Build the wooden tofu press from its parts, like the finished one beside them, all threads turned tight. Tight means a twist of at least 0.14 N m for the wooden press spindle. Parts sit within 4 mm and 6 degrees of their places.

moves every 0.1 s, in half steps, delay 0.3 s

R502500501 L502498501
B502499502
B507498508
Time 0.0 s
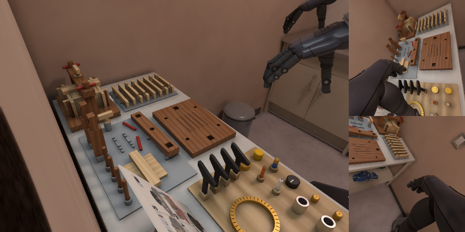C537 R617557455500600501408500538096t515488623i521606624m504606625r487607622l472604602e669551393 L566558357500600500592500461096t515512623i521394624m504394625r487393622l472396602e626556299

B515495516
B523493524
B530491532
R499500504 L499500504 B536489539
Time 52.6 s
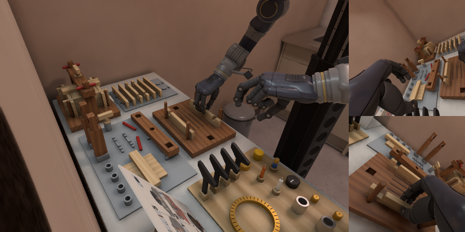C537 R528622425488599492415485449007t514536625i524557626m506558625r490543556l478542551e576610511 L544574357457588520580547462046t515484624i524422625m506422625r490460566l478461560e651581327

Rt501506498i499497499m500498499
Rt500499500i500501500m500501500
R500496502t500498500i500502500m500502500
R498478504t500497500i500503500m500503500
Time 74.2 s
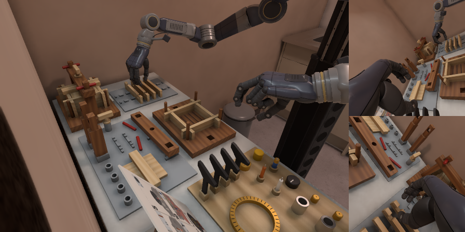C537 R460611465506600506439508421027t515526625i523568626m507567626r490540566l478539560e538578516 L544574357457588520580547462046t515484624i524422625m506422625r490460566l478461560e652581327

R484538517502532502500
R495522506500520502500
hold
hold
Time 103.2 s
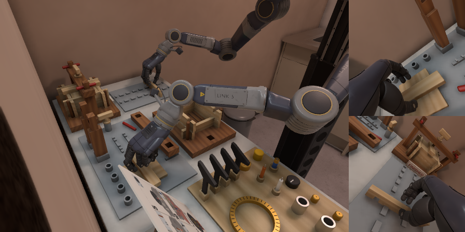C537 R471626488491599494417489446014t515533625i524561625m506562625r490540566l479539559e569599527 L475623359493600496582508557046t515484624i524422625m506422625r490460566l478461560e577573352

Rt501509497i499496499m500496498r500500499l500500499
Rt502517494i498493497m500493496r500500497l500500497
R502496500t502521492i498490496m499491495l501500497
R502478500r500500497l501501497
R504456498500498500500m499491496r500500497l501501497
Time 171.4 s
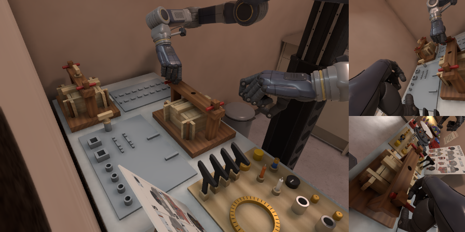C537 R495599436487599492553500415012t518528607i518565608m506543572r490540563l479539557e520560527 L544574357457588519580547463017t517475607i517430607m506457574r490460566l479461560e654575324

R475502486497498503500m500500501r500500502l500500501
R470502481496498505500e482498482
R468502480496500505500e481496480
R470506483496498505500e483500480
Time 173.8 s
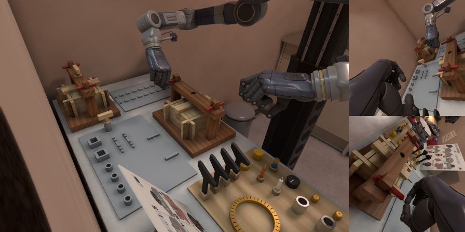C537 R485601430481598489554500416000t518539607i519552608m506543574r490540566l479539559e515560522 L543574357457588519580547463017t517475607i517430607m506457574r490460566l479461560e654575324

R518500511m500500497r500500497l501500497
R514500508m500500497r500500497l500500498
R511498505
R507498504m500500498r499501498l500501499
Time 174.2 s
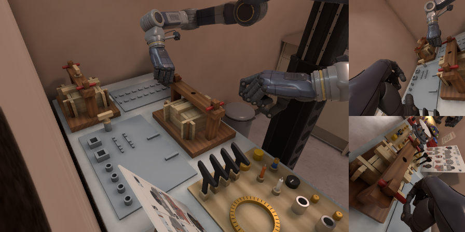C537 R488600432482598488554499416000t517540606i519551608m506543572r490540564l479540558e518561524 L544574357457588519580547463017t517475607i517430607m506457574r490460566l479461560e654575324

hold
Rt500502499i500498499
hold
hold
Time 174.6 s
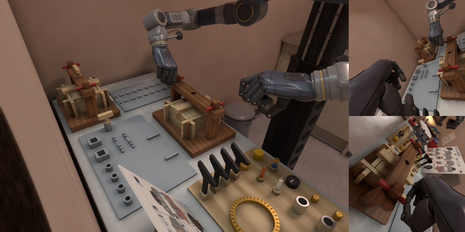C537 R490600433482598488554499416000t517540606i520551607m506543569r490541561l478540555e520562526 L544574357457588519580547463017t517475607i517430607m506457574r490460566l479461560e654575324

R493490496500504500500t500500499i500500499
R484480489500510500500t500495500i499507500m500500502r500500502l500500501
R479480488500522500500t500489500i498514500r500499503l500500502e490478497
R476484489500532500500t500488502i498515501m500500502r500498503
R470486487500536500500m500500502r500499503l500500502
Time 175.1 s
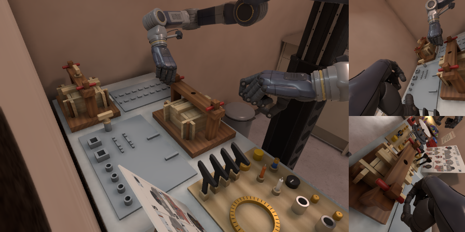C537 R488598432482598489551499414000t517538606i519553607m507543569r490541561l478540555e518561525 L544574357457588519580547463017t517475607i517430607m506457574r490460566l479461560e654575324

R463488483500536500500t500496500m500500504
R456490479499536498500t500499499
R452490478499536498500t500500499i500499500r500501501e480480482
R450490477500536500500l501499501e477472479
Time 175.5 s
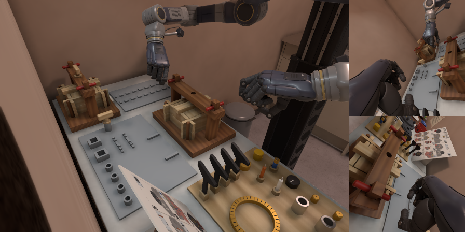C537 R481596429481598494527499404014t517527608i517568608m507543572r490539565l478540558e516557524 L544574357457588519580547463017t517475607i517430607m506457574r490460566l479461560e654575324

R450492479500536500500
R450494479500536500500
R450494479500536500500
R450494477500536500500
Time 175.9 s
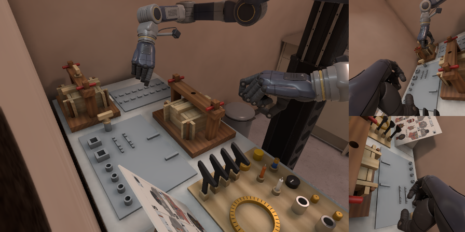C537 R471594425481598498503499400014t517526607i517567608m507543574r490540566l478540559e513553521 L543574357457588519580547463017t517475607i517430607m506457574r490460566l479461560e654575324

R450494477498536499500e478472469
R450496479498536499500e478476462
R450496479500538500500e478480460
R452496480500538500500e477478456
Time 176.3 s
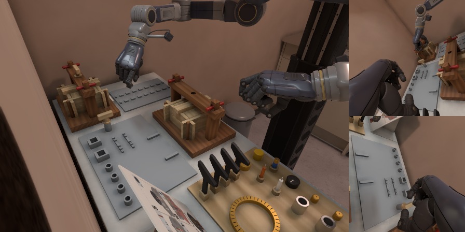C537 R460593420483598503476499403014t517526607i517567608m507543574r490540566l479539559e508549515 L543574357457588519580547463017t517475607i517430607m506457574r490460566l479461560e654575324

R450496479500536500500
R450494477500536500500
R454498480501536498500
R459500484500536500500
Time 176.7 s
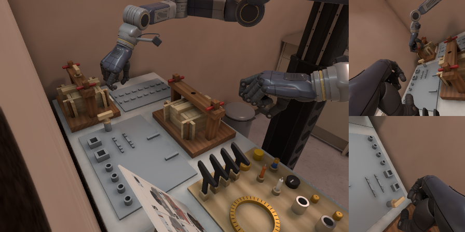C537 R448593415485599508450499414014t517526607i517567608m507543574r490540566l479539559e503544506 L544574357457588519580547463017t517475607i517430607m506457574r490460566l479461560e654575324

R465500486500536500500
R474500488500536500500e490488455
R483502493500534500500e494486465
R492502498500522500500
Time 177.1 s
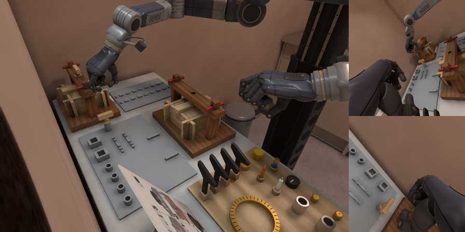C537 R438593411489599511428500431014t517526607i517567608m507543574r490540566l479539559e499541495 L543574357457588519580547463017t517475607i517430607m506457574r490460566l479461560e654575324

hold
hold
hold
hold
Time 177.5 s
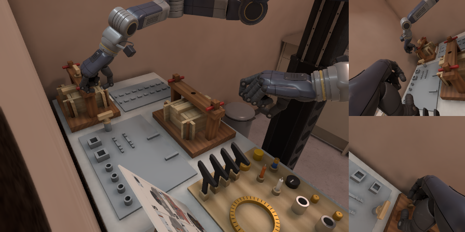C537 R435593410493599513416501446014t517526607i517567608m507543574r490540566l479539559e498539488 L544574357457588520580547463017t517475607i517430607m506457574r490460566l479461560e654574325

Rt501498504i499504505
Rt501488513i498516514
Rt500474517i498529516
Rt500469511i500531508
Rt499476503
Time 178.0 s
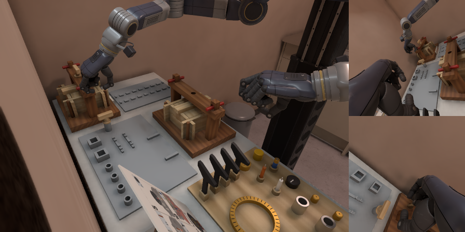C537 R435593410492599513416501446021t518523613i516574616m507543574r490540566l479539559e498539488 L544574357457588520580547463017t517475607i517430607m506457574r490460566l479461560e654574325

Rt498488499i501508498
Rt498494499
hold
hold
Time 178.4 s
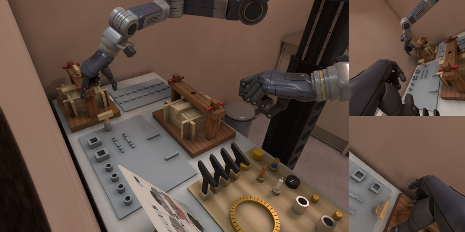C537 R435593410492599513416501446068t517491624i516604624m507543574r490540566l479539559e498539488 L544574357457588519580547463017t517475607i517430607m506457574r490460566l479461560e654574325

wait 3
R502516501t499505501i499488502
R501536502t499512501
R503556503498498499500t500513501i500490501
R501568502t500506500i500494500
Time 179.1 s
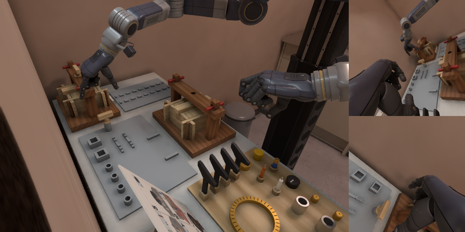C537 R435595410492599513416501446069t515489623i515602624m507543574r490540566l479539559e498540488 L544574357457588519580547463017t517475607i517430607m506457574r490460566l479461560e654574325

R501560502t500504500e501526496
R501542502t500505500i500495500m500500499r500500499
R501520502t500502500i500500501m499500500r501500500
R504506501i500501500r500500501
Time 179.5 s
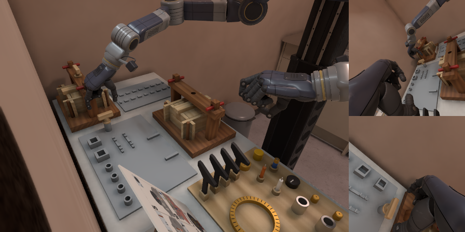C537 R435608410493599513416501445051t515501624i515590625m507543574r490540566l479539559e498547488 L543574357457588519580547463017t517475607i517430607m506457574r490460566l479461560e654575324

Rr500500501
hold
Rm501500500
Lt513493503i499492505m500500506r500500501
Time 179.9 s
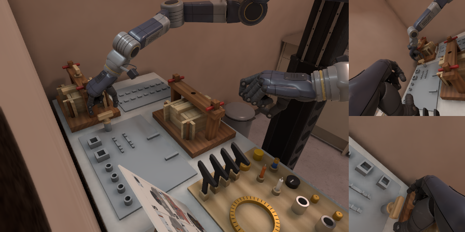C537 R435611410493599513416501445048t515503624i515590626m506543574r490540566l479539559e498548488 L544574357457588519580547463017t517475607i517430607m506457574r490460566l479461560e654575324

Lt536476500i500472510m498489531r500500516l500501504
Lt546457489i503447502m497446550r496473548l496492529
Lt534445474i506440484m498403527r492422545l488458544
Lt505445467i508463484m500406492r493403513l479425523
Lt490462475i507486490r497428482l485428494
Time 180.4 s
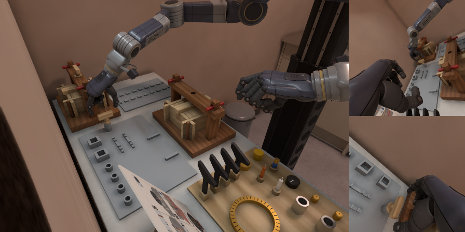C537 R435611410493599513416501445049t515503624i515590625m507543574r490540567l479539559e498548488 L544574357457588519580547463015t544461610i517410617m505452598r490461578l479462563e654575324

Lt494483485i504494495m501489492r501479489l494465486
Lt494496499i502500500m501510507r501498498l499489491
Lt494507511i502509508m501556521r501522513l501504504
Lt487515518i502522517m501597494r504574508l508542515
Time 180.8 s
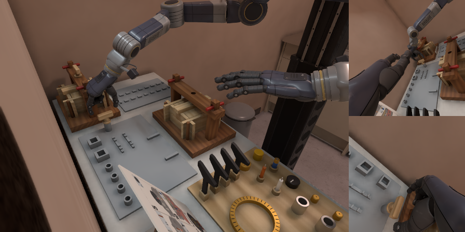C537 R435611410493599512416501445049t515503624i515590625m507543574r490540567l479539559e498548488 L544574357457588520580547463028t561398573i526359600m504350606r483362604l459383591e654575324

Lt480520517i502525517m501589452r507595470l516576494
Lt480517512m498546440r506566443l516568460
Lt487508503i500511505r503523452l517531455
Lt494502499i500505502l504504472
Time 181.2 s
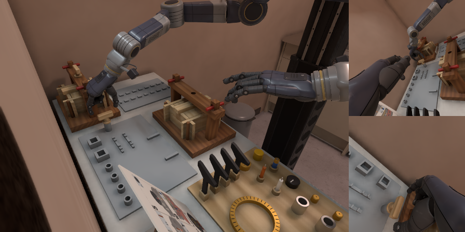C537 R435611410493599512416501445049t515503624i515590625m507543574r490540567l479539559e498548488 L544574357457588519580547463000t547412591i529379616m505451602r487441610l462433603e654575324

Lt498502499m500500496r500500495l499499493
R502500501t500504500i500495500 L501500502501498498500t499503501r500499495l500499496
R502512501t500505500i500494500 L500502515505490489500t499502501m500500499
R502524501500502500500t500505500i500494500 L498506529510482480500
